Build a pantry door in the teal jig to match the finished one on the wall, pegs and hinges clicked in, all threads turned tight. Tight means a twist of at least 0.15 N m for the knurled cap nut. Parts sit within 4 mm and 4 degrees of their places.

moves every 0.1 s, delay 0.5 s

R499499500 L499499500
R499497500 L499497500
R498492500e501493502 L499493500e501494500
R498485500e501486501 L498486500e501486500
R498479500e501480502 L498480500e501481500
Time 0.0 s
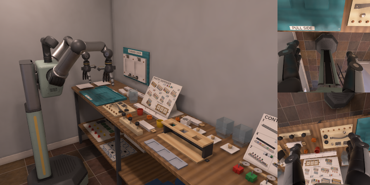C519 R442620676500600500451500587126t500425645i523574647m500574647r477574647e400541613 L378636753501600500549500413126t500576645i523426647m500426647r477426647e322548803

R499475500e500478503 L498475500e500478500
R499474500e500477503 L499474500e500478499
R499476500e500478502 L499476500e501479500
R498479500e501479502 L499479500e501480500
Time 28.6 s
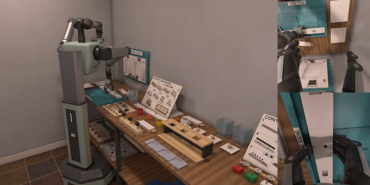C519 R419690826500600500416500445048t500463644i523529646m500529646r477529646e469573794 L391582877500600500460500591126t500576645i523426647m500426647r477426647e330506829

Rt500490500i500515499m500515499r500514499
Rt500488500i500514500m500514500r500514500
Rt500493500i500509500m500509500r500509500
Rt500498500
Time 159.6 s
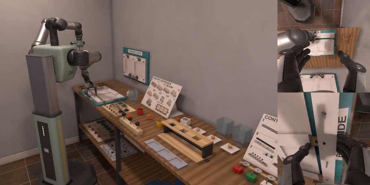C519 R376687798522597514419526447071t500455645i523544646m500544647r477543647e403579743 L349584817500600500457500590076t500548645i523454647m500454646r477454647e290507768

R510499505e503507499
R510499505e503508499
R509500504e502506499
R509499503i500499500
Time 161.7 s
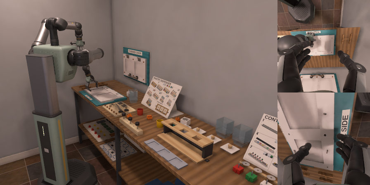C519 R379671800522596514419526448070t500455645i523543646m500543647r477543647e409571742 L349584817500600500457500590076t500548645i523454647m500454646r477454647e290507768

Rt500485502i500526499m500515502r500526499
Rt500475501i500548490m500524501r500548490
Rt500477500i500544488m500526499r500549484
Rt500481498i500531486r500530488
Ri500514491r500514491
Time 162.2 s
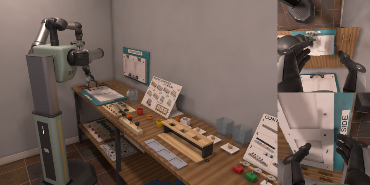C519 R379671800522597514419526447070t500455645i523543646m500543647r477543647e409571742 L349584817500600500457500590076t500548645i523454647m500454646r477454647e290507768

Ri500510492r500507494
Rt500497499r500504496
R502499496500501500500t500500499m500499499r500505496
R511499484500505501500t500505500m500495500e515497497
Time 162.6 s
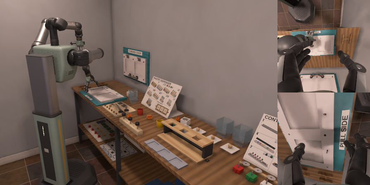C519 R379671800522597514419526447123t500430647i523593637m500571648r477596635e409571742 L349584817500600500457500590076t500548645i523454647m500454646r477454647e290507768

R522498470499509502500t500508500m500492500e530488492
R529498460499512503500t500510500m500490500e540488489
R531499456498513503500t500510499m500490499e540488486
R532499454498514503500t500509499m500489499e540488483
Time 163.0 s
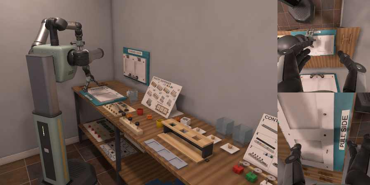C519 R379671800522597514419526448126t500425645i523602630m500573647r477599633e409571742 L349584817500600500457500590076t500548645i523454647m500454646r477454647e290507768

R532499454498514504500t500507500m500489500e542492479
R531499455498514504500t500506500m500489500
R531499456499514503500t500506500m500489500
R531500455499514503500t500507499m500489500
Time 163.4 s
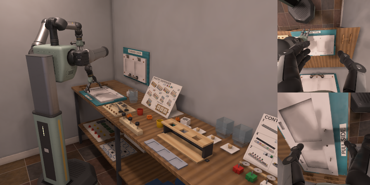C519 R390671785520597509410522461109t500435646i523602629m500562647r477601631e425566738 L349584817500600500457500590076t500548645i523454647m500454646r477454647e290506768

R531500455499514504500t500508499m500488500
R531499455499514504500t500508499m500488500e538500462
R531499455499514504500t500509500m500488500e538498457
R530499456500514503500t500509500m500488500e534499455
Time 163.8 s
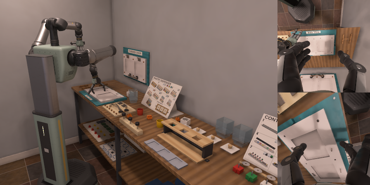C519 R404671765516599504403517481089t500443645i523602629m500549646r477601631e444563727 L349584817500600500457500590076t500548645i523454647m500454646r477454647e290507768

R530500456500514503500t500509500m500488500
R530500455500514504500t500509500m500489500
R531499456501513504500t500510500m500495500
R531499455501513503500t500511500m500496500
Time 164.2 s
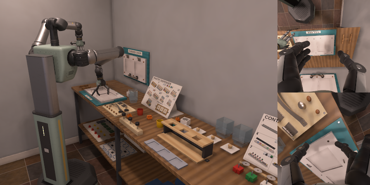C519 R417671746511599500401511502067t500451645i523602629m500535646r477601631e462563710 L349584817500600500457500590076t500548645i523454647m500454646r477454647e290506768

R530499456501514503500t500512500
R528499459501513503500t500512500
R523499465500511502500t500504499m500493498
R513500479500507501500t500517494i500497503m500472488r500499501
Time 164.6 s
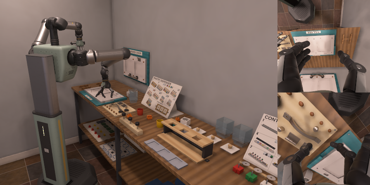C519 R429671729506600499402506520047t500459645i523602629m500524647r477601631e472564692 L349584817500600500457500590076t500548645i523454647m500454646r477454647e289506768

Rt500502500i500500499m500501500r500502498
R499499500t500503501r500502498
Ri500501499m500515506
B501501500
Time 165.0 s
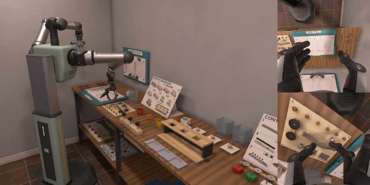C519 R442671711501600500408501539032t500472645i523602629m500522646r477601631e479566661 L350583817500600500457500590076t500548645i523454647m500454646r477454647e290506768

Ri500503498r500503497 B504505500
Ri500503497m500501500 B510513500
Ri500502498 B517523499
B524532499
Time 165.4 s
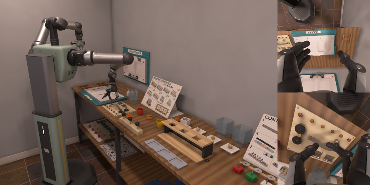C519 R444671708500600500409500542025t500477644i523599632m500519646r477601631e479567652 L349584817500600500457500590076t500548645i523454647m500454646r477454647e290507768

B530540500
B534546500
B536549499
B538552499
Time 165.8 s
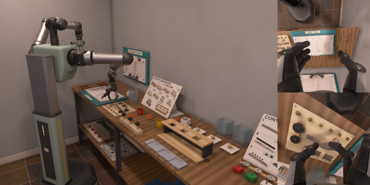C519 R442672710500600501410500543026t500477645i523602630m500521647r477601631e478567655 L348583819500600500457499590076t500548645i523454647m500454646r477454647e288507771

B539553499
B538551499
B535547499
B532543500
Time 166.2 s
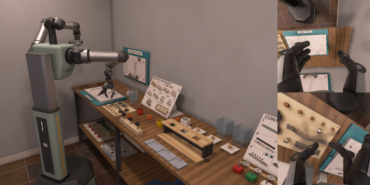C519 R429671734500600500410500543027t500477645i523602629m500521647r477601631e465567679 L335584844500600500457500590076t500548645i523454647m500454646r477454647e275507795

B527536500
B521528500
B514520499
B507509500
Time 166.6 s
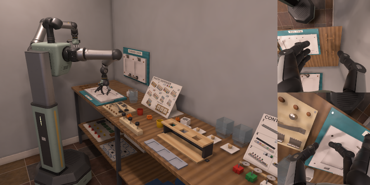C519 R418671755500600500410500543027t500477645i523602629m500521647r477601631e455567696 L324584865500600500457500590076t500548645i523454647m500454646r477454647e265507814

hold
hold
hold
hold
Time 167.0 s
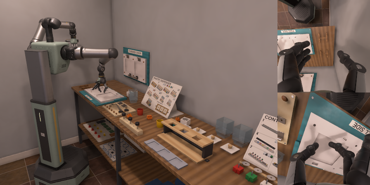C519 R408671772501600500410500543027t500477645i523602629m500521647r477601631e444567716 L314584883500600499457501590076t500548645i523454647m500454646r477454647e254506834

hold
hold
hold
hold
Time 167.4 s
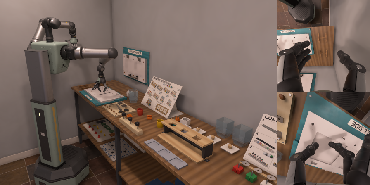C519 R409671772500600500410500543027t500477645i523602629m500521647r477601631e443567716 L315583882500600500457500590076t500548645i523454647m500454646r477454647e254506834

R500499496 L499499498
R503501486
R506502474
R509504462
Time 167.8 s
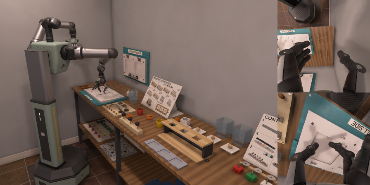C519 R408671773500600500410500543027t500477645i523602629m500521647r477601631e444567717 L314584883500600500457500590076t500548645i523454647m500454646r477454647e255507834

R510504455
R511505452
R512505452
R512505453
